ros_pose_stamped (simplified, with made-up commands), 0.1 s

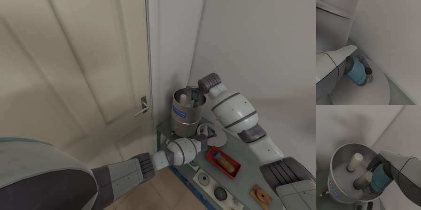R 772 54 329, 1 -2 -100, 96 27 0, 58, tips 21 19 153, 30 97 155, 6 97 155. L 808 -150 42, 52 -67 -54, -79 -61 0, 11, tips 21 -36 153, 23 -80 154, 9 -56 78. Base. Camera 100 34 857, 68 30 -67, 41 -91 0
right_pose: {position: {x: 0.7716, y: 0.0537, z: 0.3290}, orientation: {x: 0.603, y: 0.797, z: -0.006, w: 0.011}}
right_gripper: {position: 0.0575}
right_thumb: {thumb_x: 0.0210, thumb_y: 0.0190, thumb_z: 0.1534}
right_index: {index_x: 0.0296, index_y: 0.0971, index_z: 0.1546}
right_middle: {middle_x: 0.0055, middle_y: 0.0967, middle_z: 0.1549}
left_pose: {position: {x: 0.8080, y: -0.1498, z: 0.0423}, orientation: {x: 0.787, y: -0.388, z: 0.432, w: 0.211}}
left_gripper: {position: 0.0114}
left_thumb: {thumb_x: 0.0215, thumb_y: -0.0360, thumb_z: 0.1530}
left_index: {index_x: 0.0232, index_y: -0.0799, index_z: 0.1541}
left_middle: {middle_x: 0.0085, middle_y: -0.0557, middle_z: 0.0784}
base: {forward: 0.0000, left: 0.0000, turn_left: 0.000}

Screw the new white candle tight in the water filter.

right_pose: {position: {x: 0.7715, y: 0.0518, z: 0.3300}, orientation: {x: 0.413, y: 0.911, z: 0.001, w: 0.004}}
right_gripper: {position: 0.0561}
right_thumb: {thumb_x: 0.0214, thumb_y: 0.0192, thumb_z: 0.1534}
right_index: {index_x: 0.0296, index_y: 0.0957, index_z: 0.1546}
right_middle: {middle_x: 0.0054, middle_y: 0.0965, middle_z: 0.1549}
left_pose: {position: {x: 0.8088, y: -0.1497, z: 0.0425}, orientation: {x: 0.786, y: -0.388, z: 0.432, w: 0.210}}
left_gripper: {position: 0.0000}
left_thumb: {thumb_x: 0.0237, thumb_y: -0.0642, thumb_z: 0.1438}
left_index: {index_x: 0.0281, index_y: -0.0520, index_z: 0.1439}
left_middle: {middle_x: 0.0085, middle_y: -0.0558, middle_z: 0.0784}
base: {forward: 0.0001, left: 0.0000, turn_left: 0.000}
